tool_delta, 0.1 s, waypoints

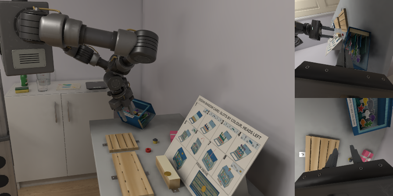R -86 491 1269, 30 91 29, 68 -41 60, 38. L -103 499 1490, 25 28 -93, 34 87 36, 1. Base. Camera 602, 0 30 95, 100 -1 0

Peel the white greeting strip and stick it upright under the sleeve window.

R358455481517497513500 L508484513490512531499 B500500500
